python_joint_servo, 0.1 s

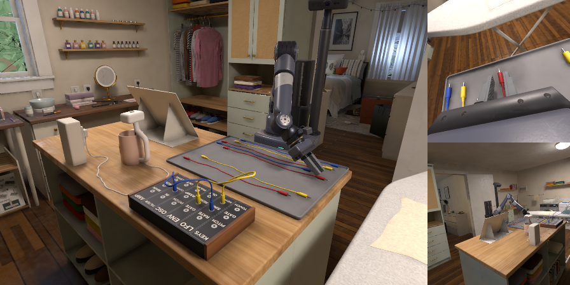R joints -29 47 87 73 43 65, 471 395 38, 1 75 -66, 100 -2 0, 23. Torso joints 459. Base. Camera 1377 697 470, -69 -63 -34, -67 74 -1
arm.servo_j([-0.508, 0.825, 1.522, 1.266, 0.750, 1.135])
arm.gripper.move(0.023)
torso.move(0.459)
base.move(0.000, 0.000, 0.000)

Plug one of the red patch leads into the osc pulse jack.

arm.servo_j([-0.512, 0.843, 1.508, 1.272, 0.749, 1.133])
